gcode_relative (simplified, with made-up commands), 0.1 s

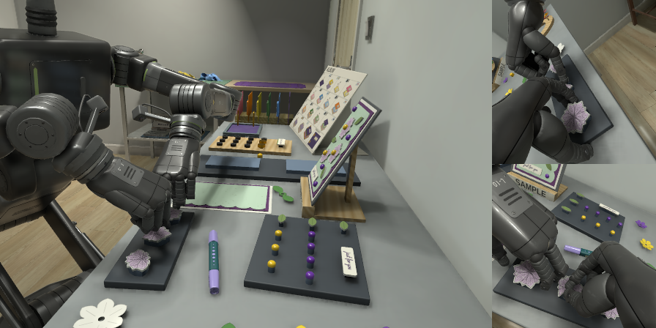R 560 -149 41, -16 30 -94, 89 46 0, 0, tips 14 35 123, 18 47 123, 6 44 63, -10 42 56, -22 41 51. L 524 -77 24, 3 -5 -100, -42 90 -6, 67, tips 15 -6 125, 24 -87 125, 7 -88 125, -10 -40 66, -22 -39 59. Base. Camera 956 -508 325, -50 80 -32, 84 54 3

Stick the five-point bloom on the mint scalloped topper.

G4 P0
